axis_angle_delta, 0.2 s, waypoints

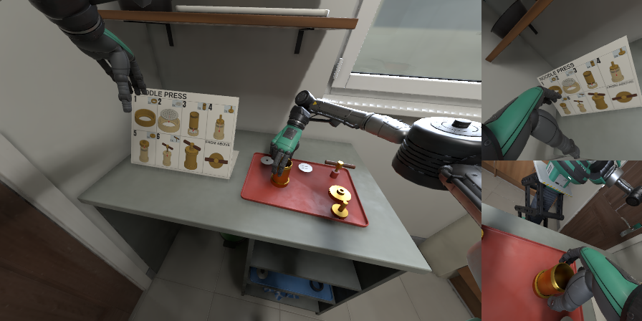R 548 -269 82, 0 3 -100, -65 76 2, 71, tips 15 4 124, 24 90 125, 6 90 126, -10 41 65, -21 39 58. L 589 138 318, 0 0 -100, -100 0 0, 96, tips 15 12 123, 21 -106 124, 4 -106 125, -13 -107 122, -28 -104 102. Base. Camera 162 -19 449, 75 -18 -63, -21 -98 4

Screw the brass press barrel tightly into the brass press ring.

right position: -0.1 0.0 -0.1; rotation: -0.02 -0.01 1.00 27.0; gripper: 7.1; thumb: 0.0 0.0 0.0; index: 0.0 0.0 0.0; middle: 0.0 0.0 0.0; ring: 0.0 0.0 0.2; little: 0.0 0.0 0.1
left position: 0.0 0.0 0.0
base: 0.0 0.0 0.0
